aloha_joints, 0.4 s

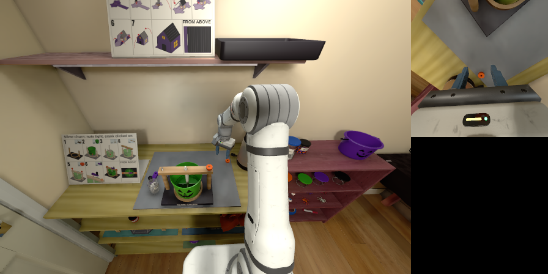R joints -3 26 105 0 50 38, 570 24 164, -1 0 -100, 58 82 -1, 52. Torso joints 544. Base. Camera 10 146 728, 79 -3 -61, -4 -100 0
[-0.047, 0.446, 1.828, 0.001, 0.878, 0.664, 0.47, 0.544, 0.000, 0.000, 0.000]

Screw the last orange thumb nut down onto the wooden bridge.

[0.043, 0.662, 1.615, -0.003, 0.868, -0.077, 0.47, 0.544, 0.000, 0.000, 0.000]
